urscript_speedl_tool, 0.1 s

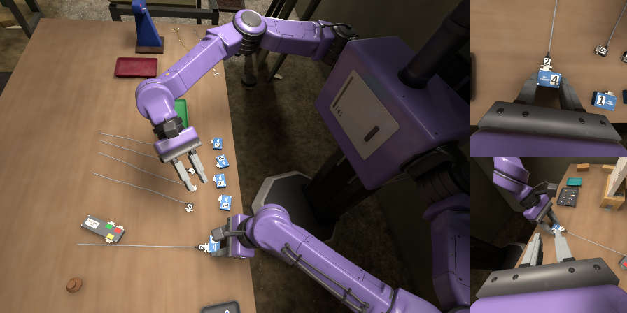R -35 535 257, 48 57 -67, -82 0 -58, 27. L 30 687 150, -50 87 1, 1 0 100, 44. Camera 705, 9 84 53, 99 -11 0

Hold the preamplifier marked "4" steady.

speedl(in_tool([0.000, 0.000, 0.000, 0.00, 0.00, 0.00]), a=5) # right
rq_move(182) # right
speedl(in_tool([0.044, -0.001, -0.079, -0.05, 0.08, 0.07]), a=5) # left
rq_move(164) # left
